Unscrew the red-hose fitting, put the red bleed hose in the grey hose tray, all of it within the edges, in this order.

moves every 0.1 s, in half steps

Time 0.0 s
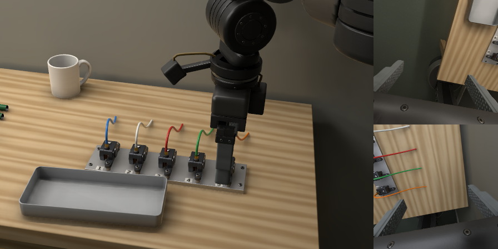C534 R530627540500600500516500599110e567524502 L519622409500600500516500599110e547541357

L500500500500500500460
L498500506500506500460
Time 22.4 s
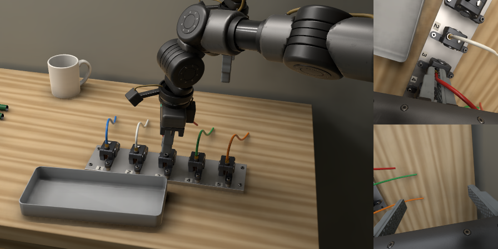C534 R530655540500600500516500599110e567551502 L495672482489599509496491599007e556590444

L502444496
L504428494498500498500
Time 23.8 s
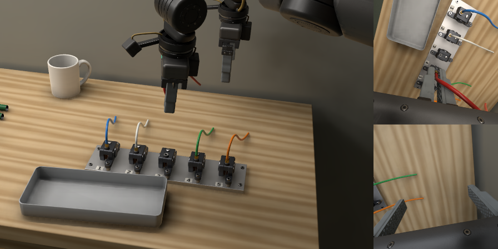C534 R530655540500600500516500599110e567551502 L496644475493600506496494600007e551568435

hold
hold
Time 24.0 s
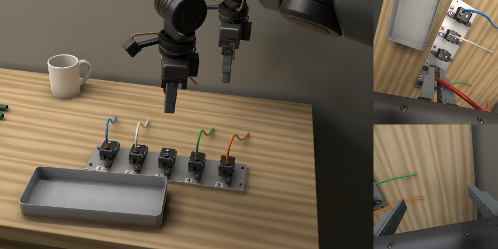C534 R530655540500600500516500599110e567551502 L496644475493600506496494600007e551568435

hold
hold
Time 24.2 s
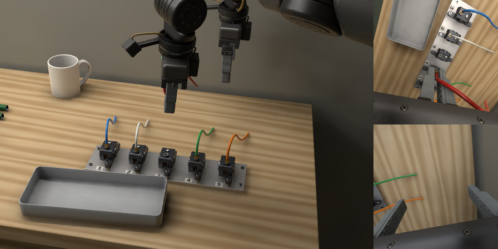C534 R530655540500600500516500599110e567551502 L496644476493600506496494600007e551568435

hold
hold
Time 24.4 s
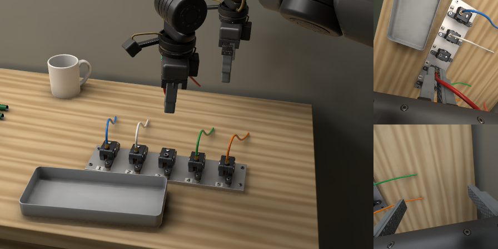C534 R530655540500600500516500599110e567551502 L496644475493600506496494600007e551568435

hold
hold
hold
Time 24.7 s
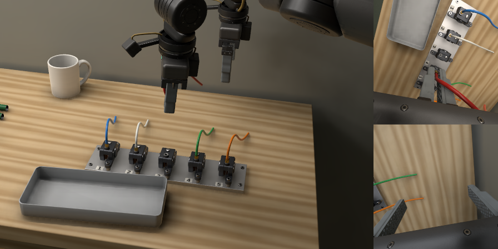C534 R530655540500600500516500599110e567551502 L496644475493600506496494600007e551568435

L500500498498508500500
L500502496498520500500
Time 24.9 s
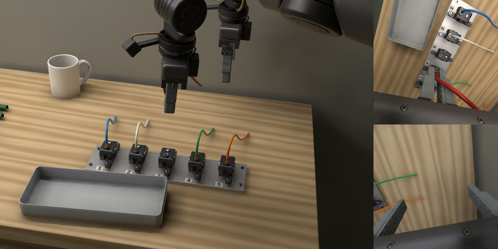C534 R530655540500600500516500599110e567551502 L496644475493600505496494600007e551568436

L498502496498536502500
L496504492496554504500
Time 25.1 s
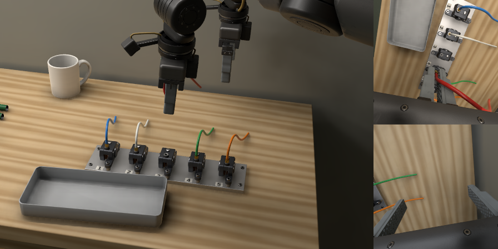C534 R530655540500600500516500599110e567551502 L496644475493600505510495599007e551567435

L494506490496570504500
L492506488494582504500
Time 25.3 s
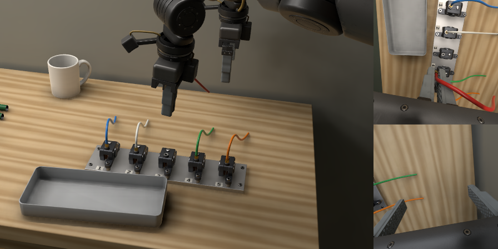C534 R530655540500600500516500599110e567551502 L496645474493600505527497596007e550566433

L492506488494590504500e496476484
L492508488494592506500e494482482
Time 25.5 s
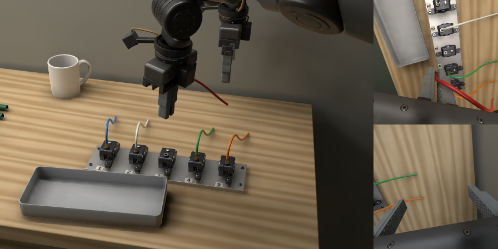C534 R530655540500600500516500599110e567551502 L495645473493600505555500584007e550564432

L494508488494592506500e494494486
L492510488494590506500e494506490
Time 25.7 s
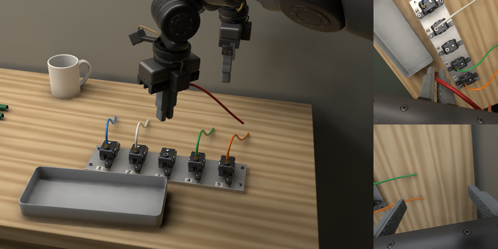C534 R531655540500600500516500599110e567551502 L494646471493600505584503555007e549563430

L492508488494592506500e498508496
L492508488492592504500e496506494
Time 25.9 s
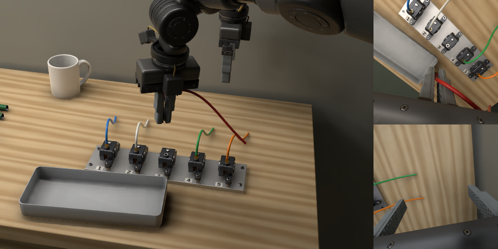C534 R530655540500600500516500599110e567551502 L493647470492600505597506525007e549564429

L494506488492592506500e496502492
L494506488492590506500e496506494
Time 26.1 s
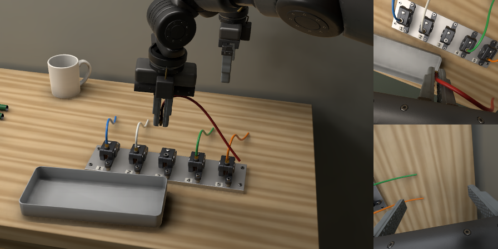C534 R530655540500600500516500599110e567551502 L492648469492600505599508492007e549565429

L492508486494592506500e496508492
L492510486492594504500e494508492
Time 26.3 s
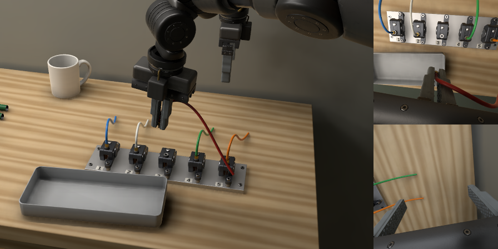C534 R531655540500600500516500599110e567551502 L492649468492600505594509468007e548565428

L492508486492592506500e496506492
L494508488492592506500e496504492
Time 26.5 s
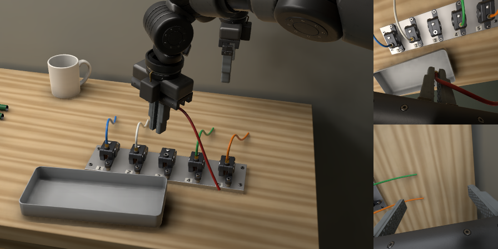C534 R530655540500600500516500599110e567551502 L491650466492600505573509432007e548566427

L492508488494592506500e498510494
L492508488494592504500e498508496
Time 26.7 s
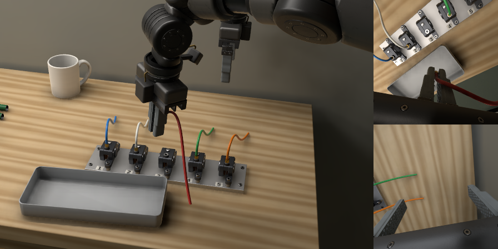C534 R530655540500600500516500599110e567551502 L490651465492600505547508412007e547567426

L492508488492592506500e496504492
L492506488492592506500e496502492
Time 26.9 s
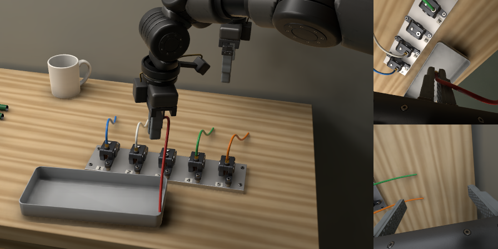C534 R530655540500600500516500599110e567551502 L489652464492600505516506402007e547567426

L492506488492592506500e494510492
L492510488494590506500e496514492
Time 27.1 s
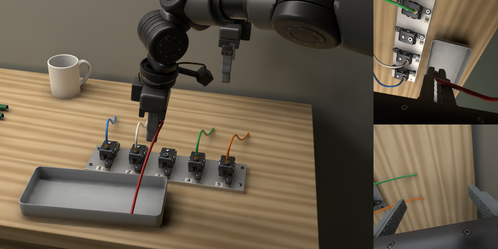C534 R530655540500600500516500599110e567551502 L488652462491600505483503402007e547568425

L494518488494584504500e496516494
L494530490494578504500e498516496
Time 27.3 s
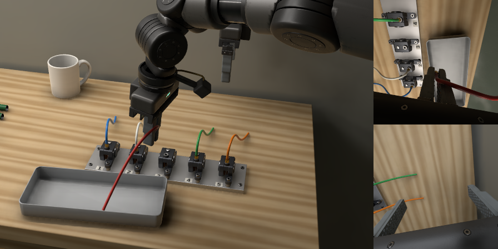C534 R530654540500600500516500599110e567551502 L488654461492599505454501411007e546570424

L494544492494568504500e498532502
L496552492494560504500e498542504
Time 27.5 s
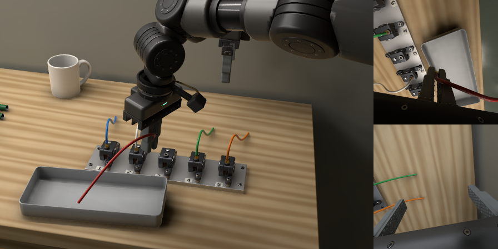C534 R530655540500600500516500599110e567551502 L487657460492600505438499422007e546572424

L498556494496548504500
L498550496498536504500
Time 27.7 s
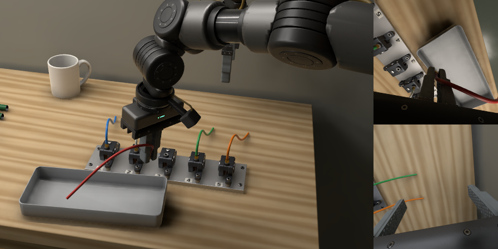C534 R530655540500600500516500599110e567551502 L487664459491599505421496439007e546577425

L498538496498524502500e502532506
L498524498498514502500e504528510
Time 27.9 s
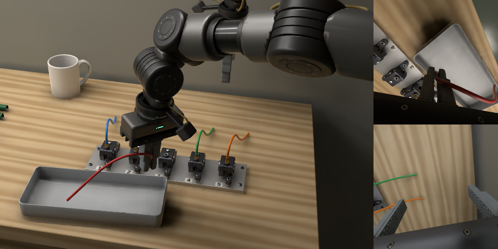C534 R530655540500600500516500599110e567551502 L487669459491599505416495447007e546580425

hold
L500502500500502500500
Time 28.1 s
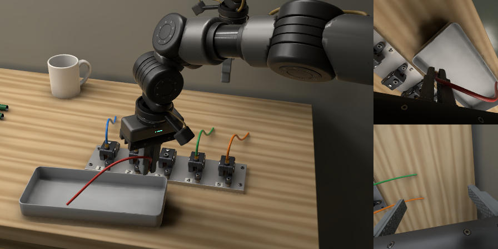C534 R530655540500600500516500599110e567551502 L486670459491599505414495449007e546582426

hold
hold
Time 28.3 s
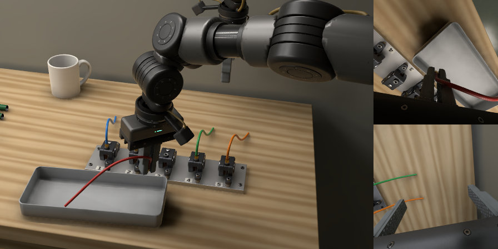C534 R530655540500600500516500599110e567551502 L486670459491599505414495449007e546582426

hold
hold
